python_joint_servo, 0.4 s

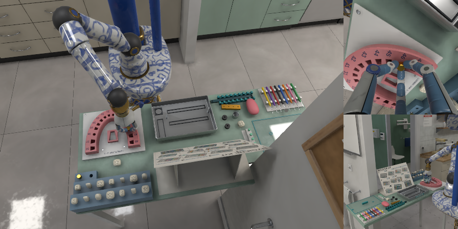R joints -109 -40 -106 123 -48 55 34, 419 -79 57, 0 0 -100, 100 -6 0, 12, tips 0 -14 147, 12 8 147, -11 7 147. Torso joints 541. Base. Camera 934 15 1030, -48 11 -87, 21 98 0
arm.servo_j([-1.901, -0.694, -1.852, 2.151, -0.842, 0.963, 0.596])
arm.gripper.move(0.012)
arm.move_thumb(0.000, -0.014, 0.147)
arm.move_index(0.012, 0.008, 0.147)
arm.move_middle(-0.011, 0.007, 0.147)
torso.move(0.541)
base.move(0.000, 0.000, 0.000)

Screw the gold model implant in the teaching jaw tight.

arm.servo_j([-1.985, -0.553, -2.006, 2.150, -0.675, 0.862, 1.355])
arm.gripper.move(0.000)
arm.move_thumb(0.000, 0.004, 0.137)
arm.move_index(-0.008, -0.004, 0.134)
arm.move_middle(0.008, -0.006, 0.133)
